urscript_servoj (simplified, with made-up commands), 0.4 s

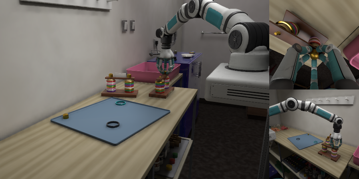R joints 46 62 52 0 66 60, 553 -520 135, 0 0 -100, -28 -96 0, 30, tips 0 -23 146, 22 -7 146, 14 19 146, -13 19 146, -22 -7 146. Torso joints 741. Base. Camera 36 965 443, 43 -86 -27, -89 -45 0
servoj([0.8111, 1.0856, 0.9068, -0.0044, 1.1497, 1.0473])
rq_move(206)
set_thumb([0.000, -0.023, 0.146])
set_index([0.022, -0.007, 0.146])
set_middle([0.014, 0.019, 0.146])
set_ring([-0.013, 0.019, 0.146])
set_little([-0.022, -0.007, 0.146])
set_torso([0.741])
set_base([0.000, 0.000, 0.0000])

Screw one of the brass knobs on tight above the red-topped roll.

servoj([0.8119, 1.0847, 0.9087, -0.0052, 1.1464, 0.1879])
rq_move(204)
set_thumb([0.000, -0.024, 0.146])
set_index([0.022, -0.007, 0.147])
set_middle([0.014, 0.019, 0.147])
set_ring([-0.014, 0.019, 0.146])
set_little([-0.022, -0.008, 0.146])
set_base([0.000, 0.000, 0.0001])
